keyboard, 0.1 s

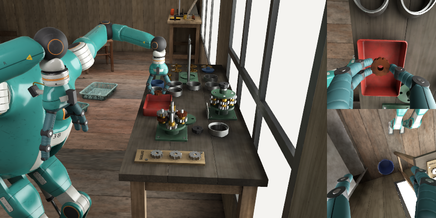R -241 386 685, 1 100 0, 33 -1 94, 126, tips 0 -75 146, 12 74 147, -12 74 147. L -20 555 1466, 0 100 0, 100 0 -7, 34, tips 0 25 145, 12 -27 146, -12 -26 146. Base. Camera 633, 0 41 91, 100 -1 0

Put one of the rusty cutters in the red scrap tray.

L> a1 f4 x15
